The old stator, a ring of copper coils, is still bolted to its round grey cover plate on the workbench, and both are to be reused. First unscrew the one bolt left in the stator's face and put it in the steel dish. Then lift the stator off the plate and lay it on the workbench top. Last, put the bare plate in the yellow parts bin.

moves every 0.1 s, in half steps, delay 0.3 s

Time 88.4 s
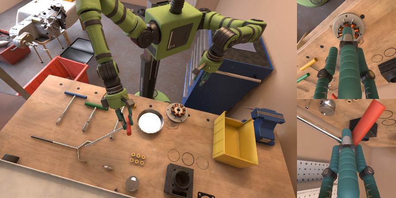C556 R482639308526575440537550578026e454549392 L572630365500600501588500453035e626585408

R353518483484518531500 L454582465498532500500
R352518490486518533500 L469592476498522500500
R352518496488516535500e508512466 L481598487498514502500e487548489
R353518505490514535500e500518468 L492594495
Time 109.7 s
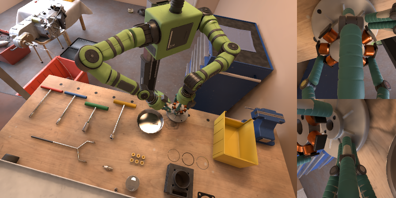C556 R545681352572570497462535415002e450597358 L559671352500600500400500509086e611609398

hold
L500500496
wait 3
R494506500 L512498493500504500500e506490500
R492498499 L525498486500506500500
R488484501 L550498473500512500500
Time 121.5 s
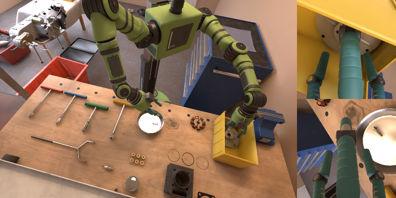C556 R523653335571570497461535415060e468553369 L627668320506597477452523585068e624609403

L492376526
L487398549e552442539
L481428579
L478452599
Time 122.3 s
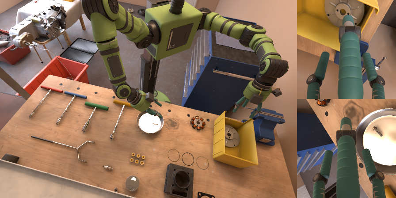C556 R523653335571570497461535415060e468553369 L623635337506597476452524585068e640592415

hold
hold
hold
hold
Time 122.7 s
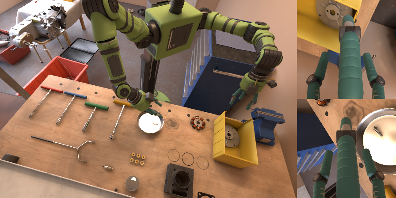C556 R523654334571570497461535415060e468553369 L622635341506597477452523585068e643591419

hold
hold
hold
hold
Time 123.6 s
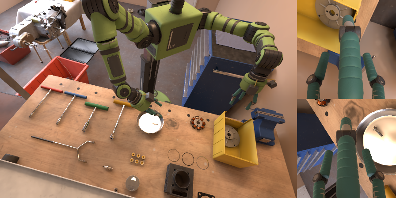C556 R523653335571570497461535415060e468553369 L622635341505597477452523585068e643591419

done
